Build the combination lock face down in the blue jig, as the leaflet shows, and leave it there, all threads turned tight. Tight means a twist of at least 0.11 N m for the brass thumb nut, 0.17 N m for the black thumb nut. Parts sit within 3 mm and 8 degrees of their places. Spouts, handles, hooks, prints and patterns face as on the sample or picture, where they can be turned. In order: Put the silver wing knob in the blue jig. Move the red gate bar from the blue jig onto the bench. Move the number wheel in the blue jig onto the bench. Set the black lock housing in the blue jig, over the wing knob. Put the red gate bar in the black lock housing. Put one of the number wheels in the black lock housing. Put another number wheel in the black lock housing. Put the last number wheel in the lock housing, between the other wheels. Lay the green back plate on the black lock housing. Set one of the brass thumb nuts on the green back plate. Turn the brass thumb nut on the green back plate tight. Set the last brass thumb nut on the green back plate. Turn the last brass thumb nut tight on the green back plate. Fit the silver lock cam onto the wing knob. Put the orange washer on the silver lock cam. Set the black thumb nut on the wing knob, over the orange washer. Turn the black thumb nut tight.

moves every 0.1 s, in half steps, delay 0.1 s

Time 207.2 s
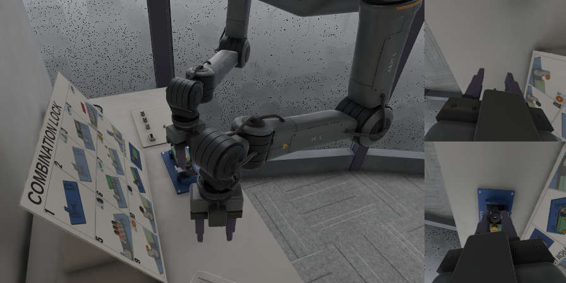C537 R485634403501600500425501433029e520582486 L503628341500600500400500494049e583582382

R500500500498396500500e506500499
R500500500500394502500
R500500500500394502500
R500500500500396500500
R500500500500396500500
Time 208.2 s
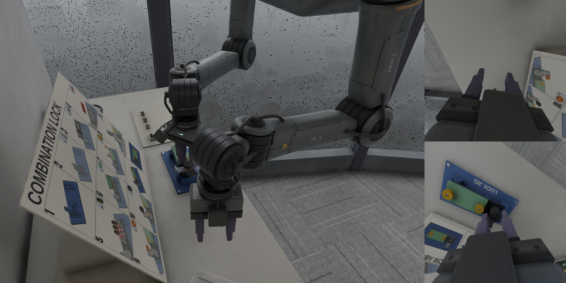C537 R485634403500600500591500459029e523581481 L503629341500600500400500494049e583582382

R500498500500474500500
R500500500500492498500
hold
hold
R500500500500500500485
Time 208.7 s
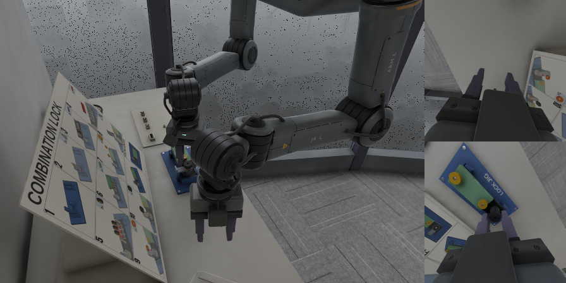C537 R485634403501600500599499483029e524581479 L503629341500600500400500494049e583582382

hold
hold
hold
hold
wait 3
R500500500500518502500
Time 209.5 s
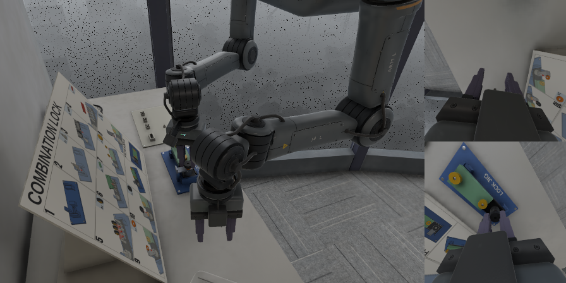C537 R485634403501600500599499483022e524581478 L503629341500600500400500494049e583582382

R500500500500538502500
R500500500500562500500
R500500500500584500500
R500500500500596500500
R500500500500598500500
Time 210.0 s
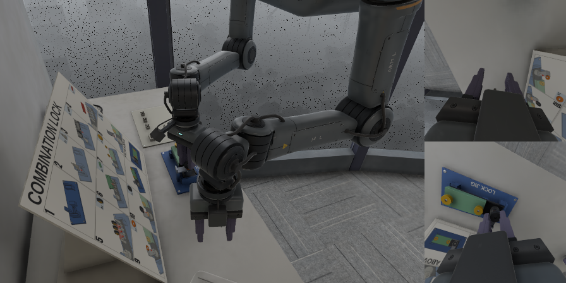C537 R485634403500600500575500434022e524582481 L503629341500600500400500494049e583582382

R500500500500598500500
R500500500500596500500
R500500500500598500500
R500500500500598498500
R500500500500598498500
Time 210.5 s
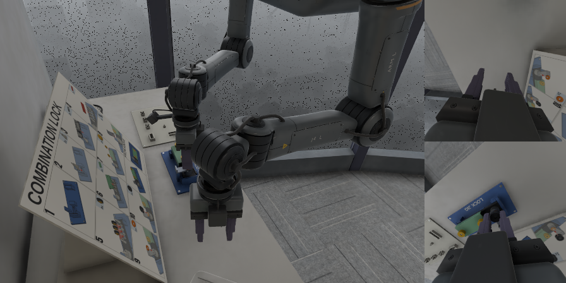C537 R485634403500600499491499400022e522582485 L503629341500600500400500494049e583582382

R502500500500598500500
R502500500500598500500
R502500500500598498500
R502500500500598498500
R502500500500598498500
